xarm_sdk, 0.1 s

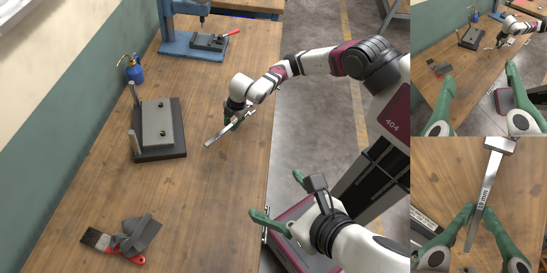R 313 -450 71, 5 -7 -100, -21 97 -8, 19. L 526 -42 414, -7 -81 -59, -97 -9 23, 100. Camera 762 72 900, -32 -51 -80, -84 54 0
right.set_servo_cartesian([313.2, -450.0, 70.7, -175.6, 2.2, -167.5])
right.set_gripper_position(159)
left.set_servo_cartesian([526.2, -42.3, 413.7, 158.3, -50.9, -67.6])
left.set_gripper_position(850)

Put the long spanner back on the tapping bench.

right.set_servo_cartesian([302.7, -452.4, 64.2, -178.3, 1.0, -174.9])
right.set_gripper_position(4)
left.set_servo_cartesian([526.0, -42.0, 413.8, 158.4, -50.9, -67.7])
